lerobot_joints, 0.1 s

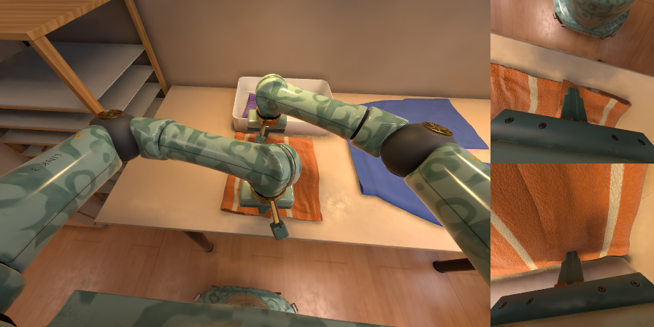R joints 90 9 -83 72 90 -97 91, 637 -20 21, 26 2 -96, -2 100 2, 0. L joints 89 9 -93 114 107 -112 143, 378 -26 18, 3 -1 -100, -4 100 -1, 0. Torso joints 182. Base. Head 5 55. Camera 211 6 463, 57 5 -82, 9 -100 0
{"right_j1.pos": 90.0, "right_j2.pos": 9.3, "right_j3.pos": -83.0, "right_j4.pos": 71.6, "right_j5.pos": 90.0, "right_j6.pos": -96.8, "right_j7.pos": 91.2, "right_grip.pos": 0, "left_j1.pos": 88.9, "left_j2.pos": 9.1, "left_j3.pos": -92.6, "left_j4.pos": 113.8, "left_j5.pos": 106.9, "left_j6.pos": -112.2, "left_j7.pos": 143.4, "left_grip.pos": 0, "t1.pos": 182.4, "forward.pos": 0.0, "left.pos": 0.0, "turn_left.pos": 0.0, "pan.pos": 5.1, "tilt.pos": 55.1}

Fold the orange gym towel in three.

{"right_j1.pos": 91.2, "right_j2.pos": 9.9, "right_j3.pos": -82.7, "right_j4.pos": 73.4, "right_j5.pos": 91.6, "right_j6.pos": -98.6, "right_j7.pos": 92.8, "right_grip.pos": 0, "left_j1.pos": 90.8, "left_j2.pos": 8.8, "left_j3.pos": -92.3, "left_j4.pos": 114.4, "left_j5.pos": 108.9, "left_j6.pos": -112.4, "left_j7.pos": 144.4, "left_grip.pos": 0, "t1.pos": 182.2, "forward.pos": 0.0, "left.pos": 0.1, "turn_left.pos": 0.0, "pan.pos": 5.1, "tilt.pos": 55.0}
